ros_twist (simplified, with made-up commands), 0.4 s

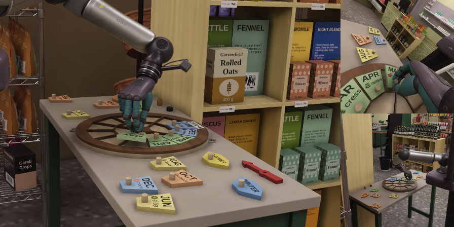R 473 -54 55, -8 -13 -99, -82 -55 14, 5, tips 15 37 124, 23 58 125, 6 57 125, -10 43 56, -22 42 51. Base. Camera 0 -1224 437, 42 87 -26, 90 -42 5

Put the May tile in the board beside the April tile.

twist: {linear: {x: 0.001, y: 0.002, z: -0.007}, angular: {x: -0.02, y: -0.04, z: 0.15}}
gripper: {position: 0.000}
thumb: {thumb_x: -0.003, thumb_y: -0.003, thumb_z: 0.001}
index: {index_x: -0.001, index_y: -0.003, index_z: -0.003}
middle: {middle_x: 0.000, middle_y: 0.000, middle_z: 0.000}
ring: {ring_x: 0.000, ring_y: 0.000, ring_z: 0.000}
little: {little_x: 0.000, little_y: 0.000, little_z: 0.000}
cmd_vel: {linear: {x: 0.000, y: 0.000}, angular: {z: 0.000}}
